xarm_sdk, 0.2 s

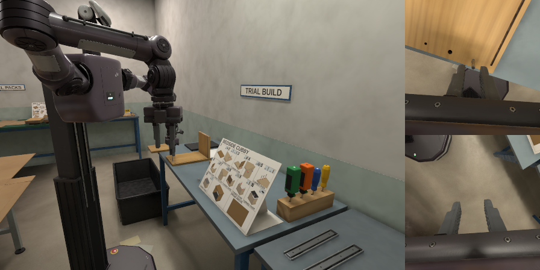R 444 -289 367, 0 0 -100, 100 0 0, 36. L 284 442 74, -1 0 -100, 70 -71 -1, 22. Base. Camera 620 -910 556, -9 97 -24, 100 9 0
right.set_servo_cartesian([444.3, -289.2, 367.1, -180.0, -0.1, 90.0])
right.set_gripper_position(278)
left.set_servo_cartesian([283.7, 442.2, 74.5, -179.6, 0.4, 44.5])
left.set_gripper_position(173)
base.move(0.0, 0.0, 0.0)

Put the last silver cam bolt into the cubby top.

right.set_servo_cartesian([443.6, -291.9, 366.7, -180.0, -0.1, 89.9])
left.set_servo_cartesian([283.1, 440.3, 75.5, -179.6, 0.4, 44.5])
base.move(0.6, 6.0, 0.8)
